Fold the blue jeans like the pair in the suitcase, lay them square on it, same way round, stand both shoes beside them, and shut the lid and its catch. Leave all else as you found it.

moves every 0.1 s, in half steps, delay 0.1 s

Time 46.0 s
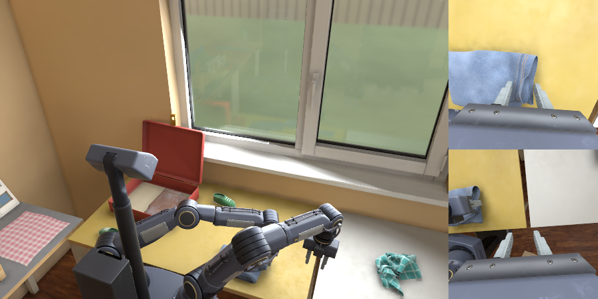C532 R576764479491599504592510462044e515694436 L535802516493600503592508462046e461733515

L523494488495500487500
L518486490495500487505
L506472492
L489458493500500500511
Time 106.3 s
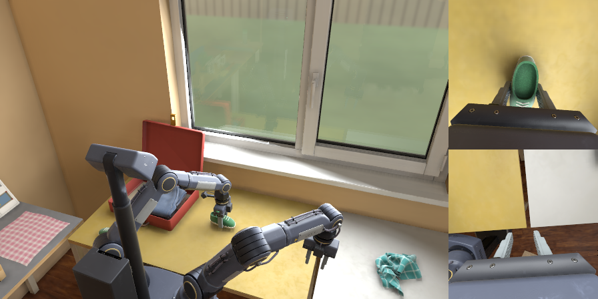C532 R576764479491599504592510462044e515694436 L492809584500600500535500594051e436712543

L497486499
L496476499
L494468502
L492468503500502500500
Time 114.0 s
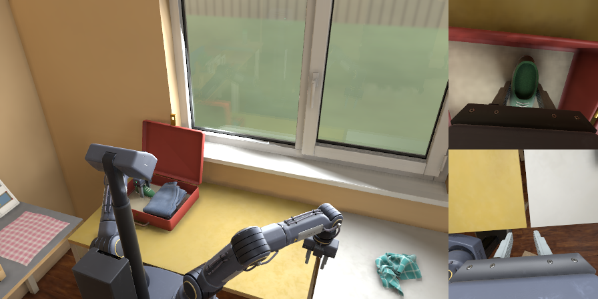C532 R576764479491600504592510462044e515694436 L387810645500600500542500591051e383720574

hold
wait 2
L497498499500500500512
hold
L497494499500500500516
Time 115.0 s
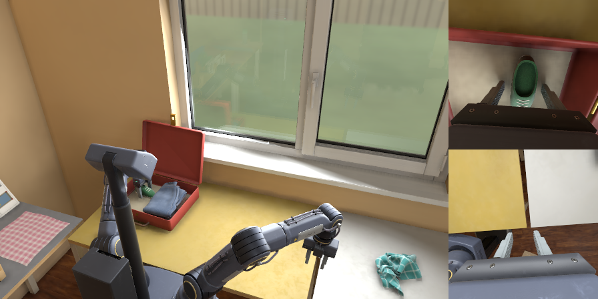C532 R576764479491600504592510462044e515694436 L387808645500600500542500591078e383719573

L499438498
L497448499
L497474499
hold
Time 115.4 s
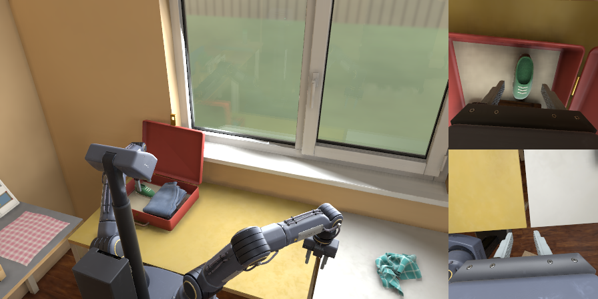C532 R576764479491600504592510462044e515694436 L387796645500600501542499591078e383715570

hold
hold
hold
L495484487
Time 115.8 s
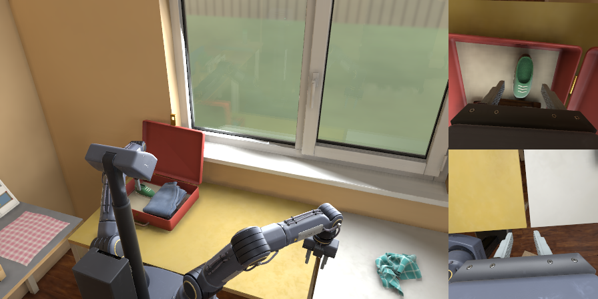C532 R576764479491600504592510462044e515694436 L387795645500600500542500591078e383714570

L491468474
L487460464
L487462462
L485466457
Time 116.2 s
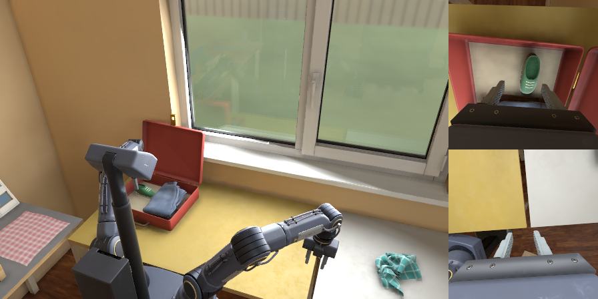C532 R576764479491600504592510462044e515694436 L385789640500600501542499591078e381709565

L482472449
L479478441
L476484436
L476492432497502499500
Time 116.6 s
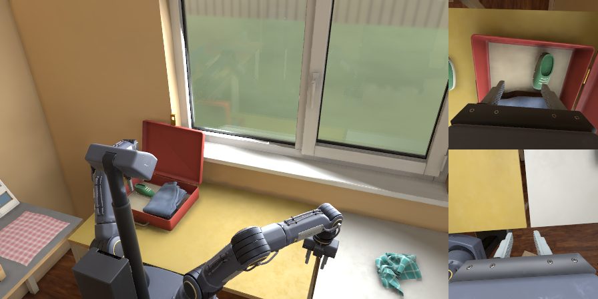C532 R576764479491600504592510462044e515694436 L382784628500600501542499591078e378700556

L475496430
L472500425
L472502427500500500500
L472502427
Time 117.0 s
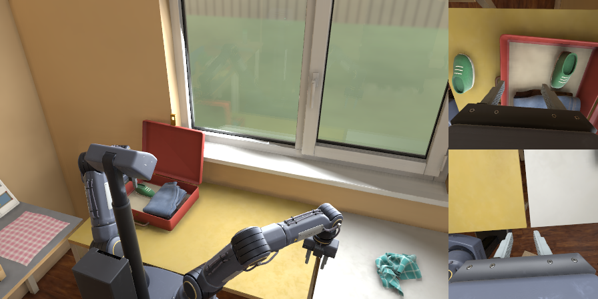C532 R576764479491600504592510462044e516694436 L376784613500600500543500590078e372692544

L475502428
L474504431
L474504431
L474504433
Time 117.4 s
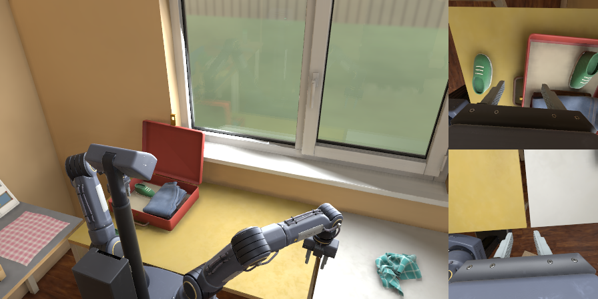C532 R576764479491599504592510462044e516694436 L371785598500600500543500590078e366687531

L475504430
L475506430
L476508432500502500500
L475514435
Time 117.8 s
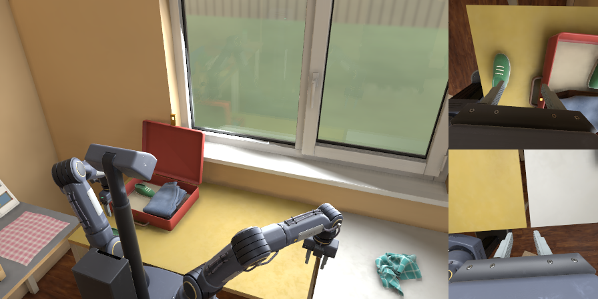C532 R576764479491599504592510462044e516694436 L366786583500600500543499590078e360685518

L476516438
L482522449
L485530458
L489538470
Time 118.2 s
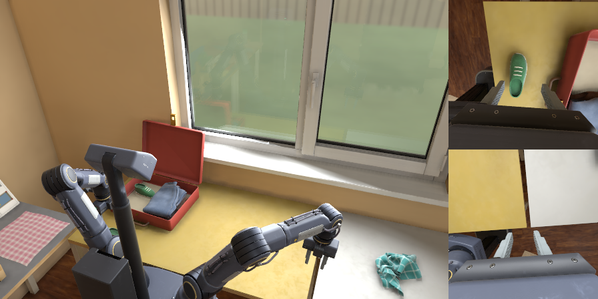C532 R576764479491600504592510462044e516694436 L361790570500600501544499590078e355685508

L492538484
L495524493
hold
hold
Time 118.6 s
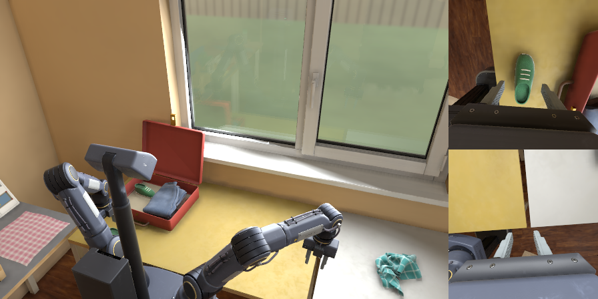C532 R576764479491600504592510462044e516694436 L360797567500600500544500590078e356685510

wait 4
L498500501
hold
hold
hold
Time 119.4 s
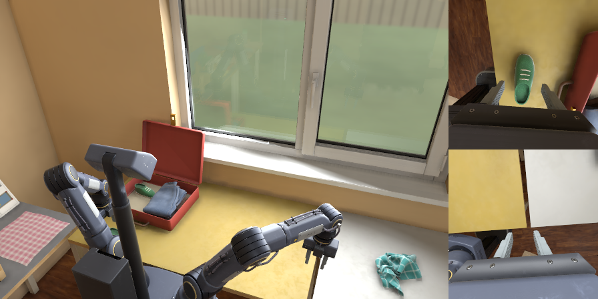C532 R576764479491600504592510462044e516694436 L360797567500600500544500590078e356685510

L502512499500502500500
L503526501500504500500
L501534504
L501538504500502500496
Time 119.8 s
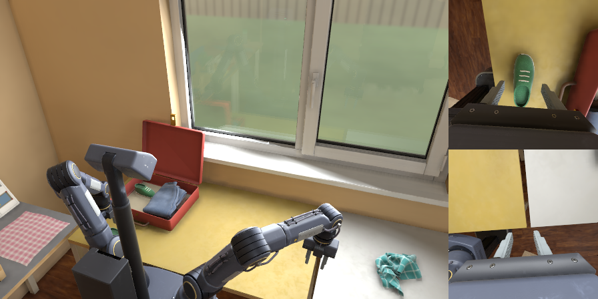C532 R576764479491600504592510462044e516694436 L360800568500600500545500589078e357685513

L501538502
L500534500500500500490
L499526498
L497520499500500500483
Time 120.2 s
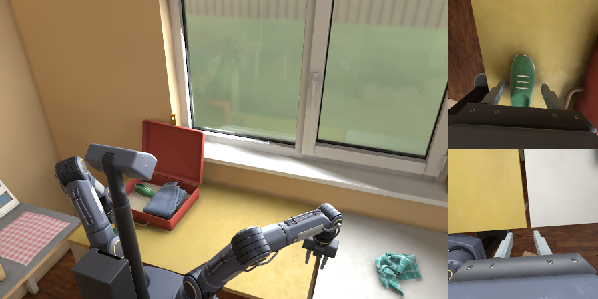C532 R576764479491600504592510462044e516694436 L361809568500600500546500589070e360686522

L497514499
L499510498
hold
hold
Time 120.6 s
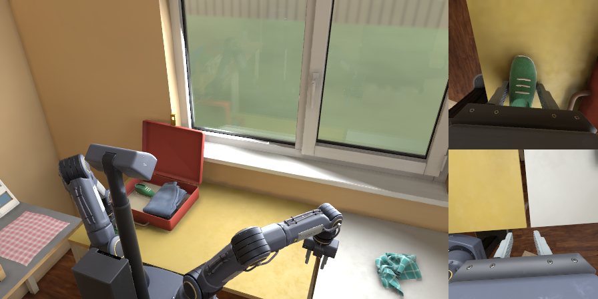C532 R576764479491600504592510462044e516694436 L361811568500600500546500589061e361687526

L500500500500500500492
hold
hold
L499500498502500499460
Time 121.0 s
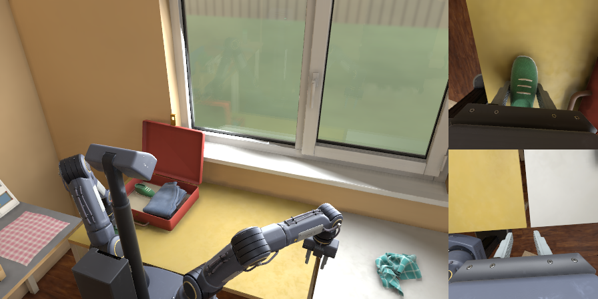C532 R576764479491600504592510462044e516694436 L361812568500600500546500589053e362687527

L499500498502500499460
L499500498500500500490
L497500499500500500490
L497500499500500500490
hold
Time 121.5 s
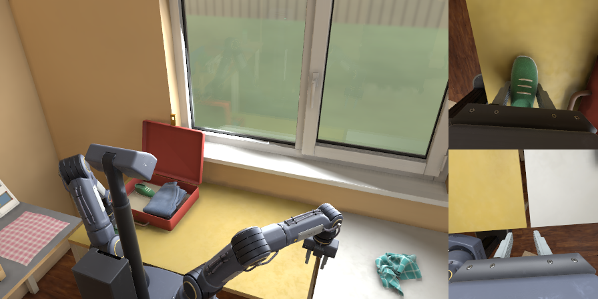C532 R576764479491600504592510462044e516694436 L361811568500600500546500589051e361687526

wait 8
L499496498
L499488496
L499482498
L499478498
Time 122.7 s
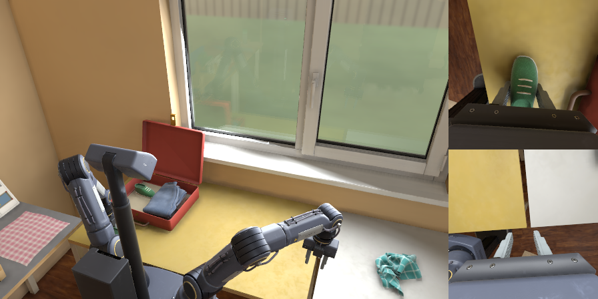C532 R576764479491600504592510462044e516694436 L361810568500600500546500589051e361686525

L497474499
L498470501500498500500
L501468504
L502466506
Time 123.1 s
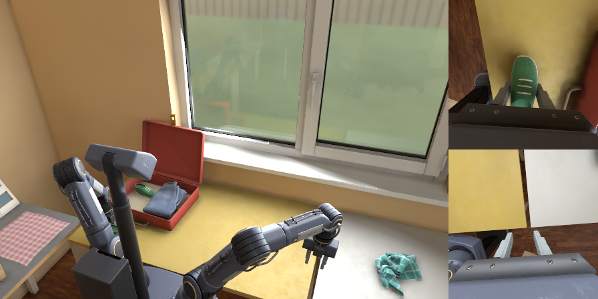C532 R576764479491600504592510462044e516694436 L361805568500600500545500589051e359685519

L501464510
L503460516
L505460521
L507462525
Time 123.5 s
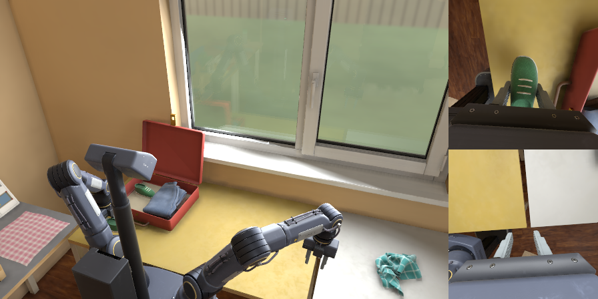C532 R576764479491600504592510462044e516694436 L361797570500600500545500589051e357685513

L509466531500498500500
L509472537
L511476543
L514480546
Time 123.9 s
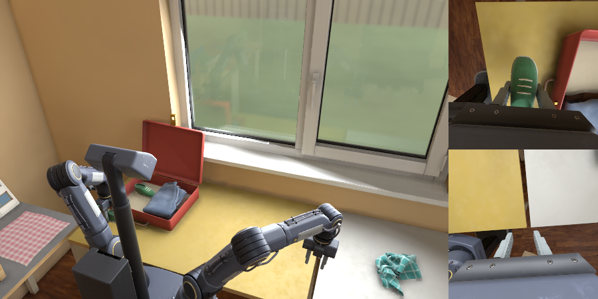C532 R576764479491600504592510462044e516694436 L363790577500600500544500590051e358685514

L515484550
L516488552500498500500
L517492554
L516494552
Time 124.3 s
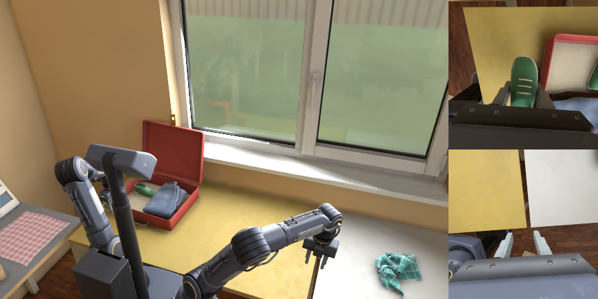C532 R576764479491600504592510462044e516694436 L367786588500600500544500590051e362686523

L514494552
L514496552
L516500552502498499500
L516502552
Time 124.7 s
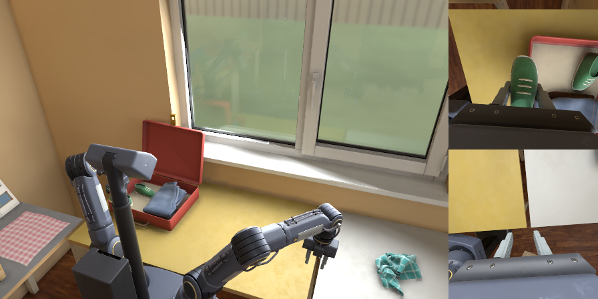C532 R576764479491600504592510462044e516694436 L370785600499600499544501590051e366688533

L513504550
L513508550
L513512549
L514516546
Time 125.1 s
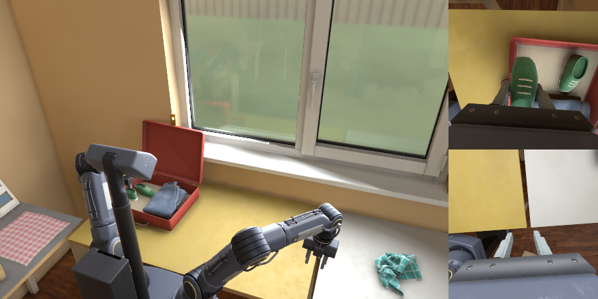C532 R576764479491600504592510462044e516694436 L374787612500600500543500590051e371691542

L513520542
L511522537500498500500
L507526527
L505530521
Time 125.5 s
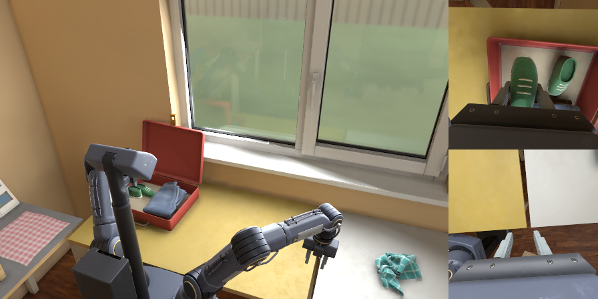C532 R576764479491600504592510462044e515694436 L377791621500600500542500591051e375697551

L503532514
L503530508
L501530504
L500530500
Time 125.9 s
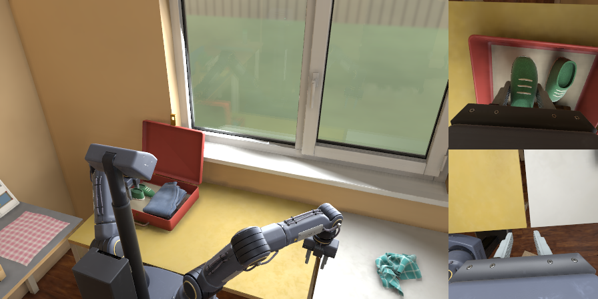C532 R576764479491600504592510462044e515694436 L378798625500600500542500591051e376701557

L499526498
L497522499
L497518499
L499514498
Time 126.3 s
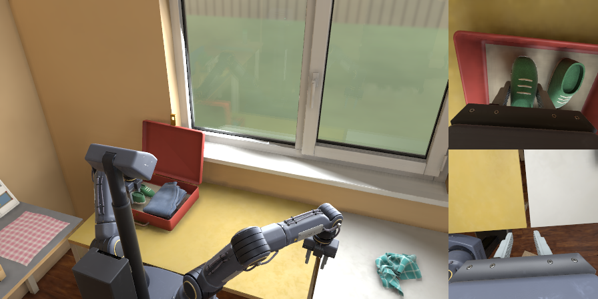C532 R576764479491600504592510462044e515694436 L378804625500600500542500591051e377703559

hold
L499500498
hold
hold
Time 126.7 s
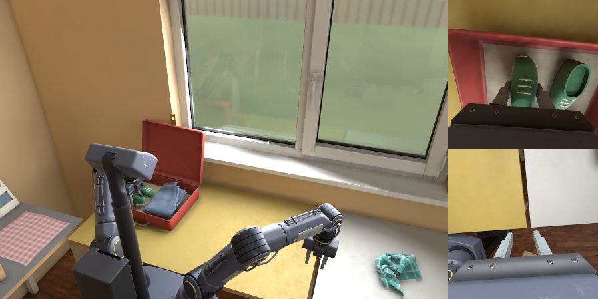C532 R576764479491600504592510462044e515694436 L378806625500600500542500591051e377704560

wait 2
L499506498
L499514498
L499516498
L499512498
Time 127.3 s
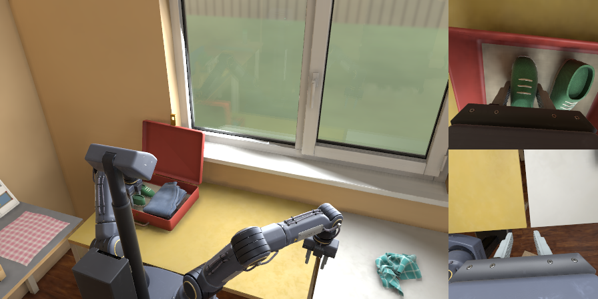C532 R576764479491600504592510462044e515694436 L378808625500600500542500591051e377704561

L499510498
L498506501
L498502501
L497502499
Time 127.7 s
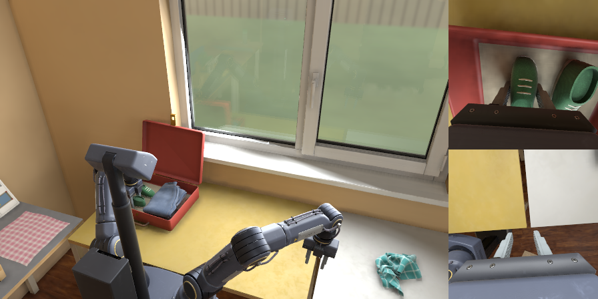C532 R576764479491600504592510462044e515694436 L378810625500600500542500591051e377705562

hold
hold
L499502498500500500510
L499502498500500500507
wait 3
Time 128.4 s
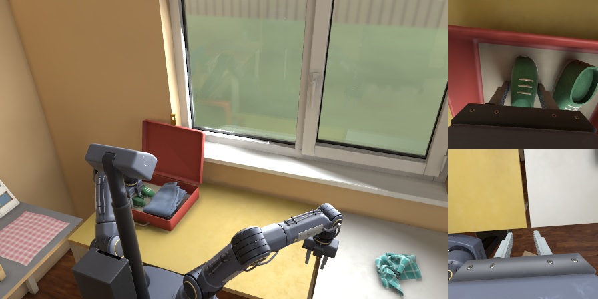C532 R576764479491600504592510462044e515694436 L378810625500600500542500591059e377705562

hold
L497500499500500500511
L497498499
L497494499500500500513
L499488498
L499476498
L499462498
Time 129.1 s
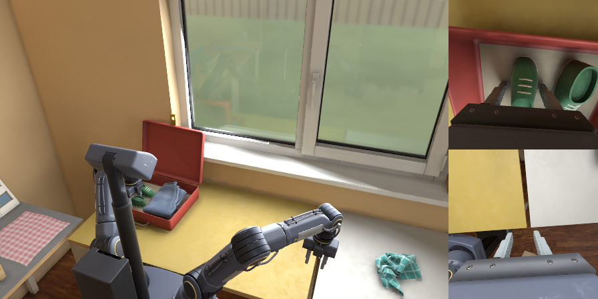C532 R576764479491600504592510462044e515694436 L378809625500600500542500591071e377705561

L500446500
L500436500
L499432498
L503432497
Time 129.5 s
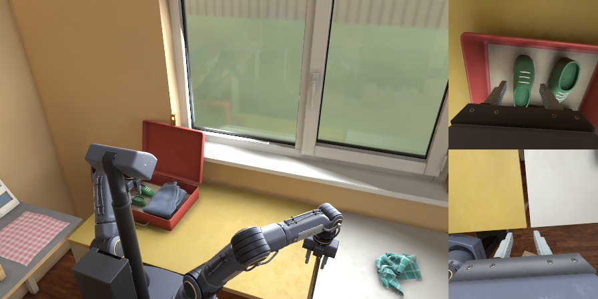C532 R576764479491600504592510462044e515694436 L378799625500600500542500591071e377701557

L509434495
L513438495
L511456496
L506480498
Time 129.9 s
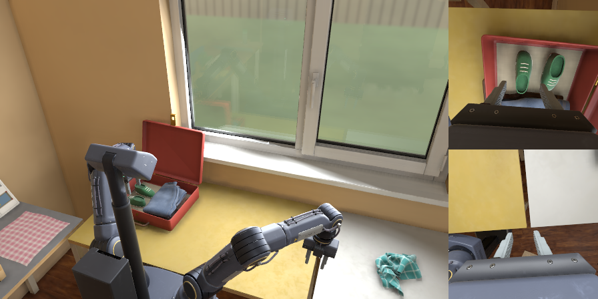C532 R576764479491600504592510462044e515694436 L380784624500600500542500591071e376697552

hold
hold
hold
L511484500506500498500
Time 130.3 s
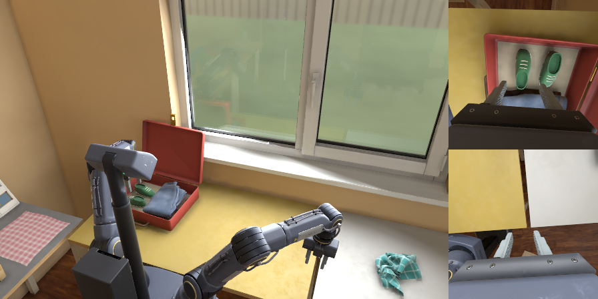C532 R576764479491600504592510462044e515694436 L381782624500600500542500591071e377696551

L523466505511500494500
L532456506514500493500
L534454507514500493500
L536452506514500493500
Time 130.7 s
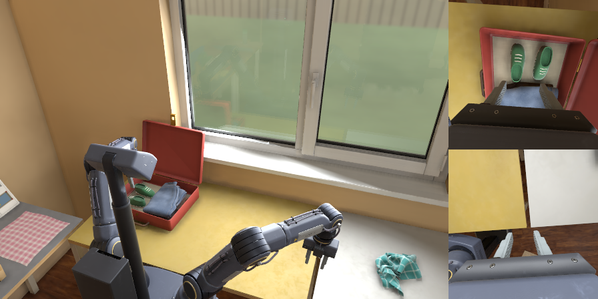C532 R576764479491600504592510462044e515694436 L386775626504600508542491590071e376694547

L539448508516500492500
L541444509518500491500
L544444510518500491500
L546444511520500491500
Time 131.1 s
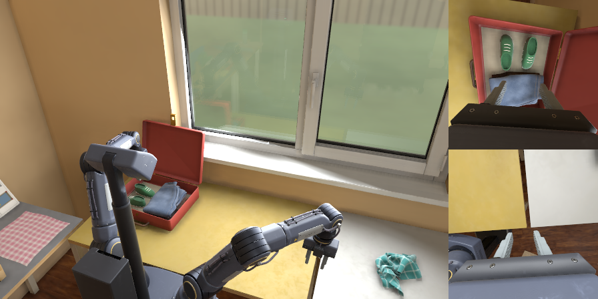C532 R576764479491600504592510462044e515694436 L395763628509597520541478589071e375690541

L549442513520500491500
L549440513519500489500
L550440514519502489500
L553440518522502490500
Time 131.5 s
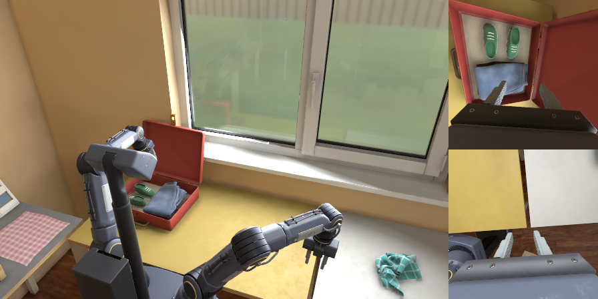C532 R576764479491600504592510462044e515694436 L406751631516593534539462584071e375688536

L555442517522500490500
L558442520522500490500
L559444522520500491500
L557448524520500491500
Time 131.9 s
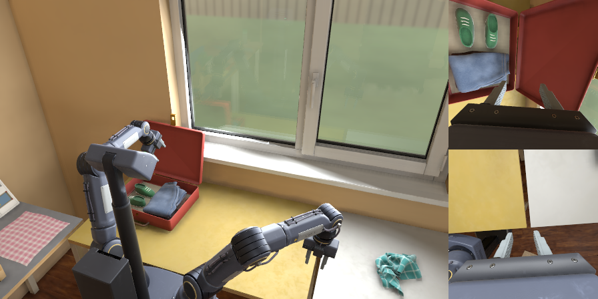C532 R576764479491600504592510462044e515694436 L419738635523584549536446576071e376687534

L558450526519500489500
L557454529519500489500
L558458533520500491500
L553466536516500492500
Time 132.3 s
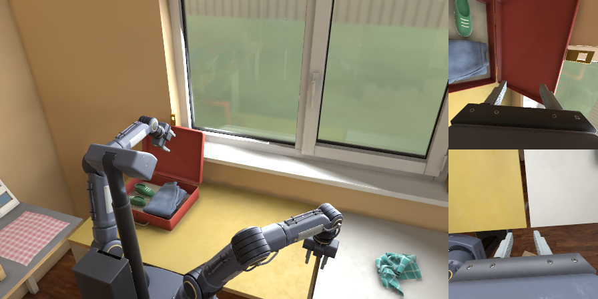C532 R576764479491600504592510462044e515694436 L432728642528575560532434568071e381687535

L547472538514500493500
L539482539
L533490539504500499500
L527498541
